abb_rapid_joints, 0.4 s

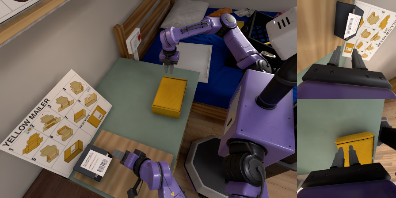R joints 121 39 79 96 -25 -119 0, 486 -145 132, 0 0 -100, -99 -13 0, 19. L joints 116 107 78 137 -100 -58 -34, 495 374 124, 88 -8 -48, 48 8 87, 36. Torso joints 552. Base. Camera 249 468 751, 33 -50 -80, -89 -44 -10
T_ROB_R: MoveAbsJ [121.2,39.1,79.4,96.5,-24.8,-119.2,-0.2], vmax, fine, tool0;
T_ROB_R: g_MoveTo 18.7;
T_ROB_L: MoveAbsJ [115.9,107.2,78.4,136.9,-100.3,-58.1,-33.5], vmax, fine, tool0;
T_ROB_L: g_MoveTo 36.0;
Set_torso [552.4];
Set_base [0.0,0.0,0.0];

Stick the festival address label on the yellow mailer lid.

T_ROB_R: MoveAbsJ [121.2,39.0,79.4,96.5,-24.9,-119.2,-0.1], vmax, fine, tool0;
T_ROB_L: MoveAbsJ [116.3,116.3,73.6,139.4,-121.9,-49.4,-32.7], vmax, fine, tool0;
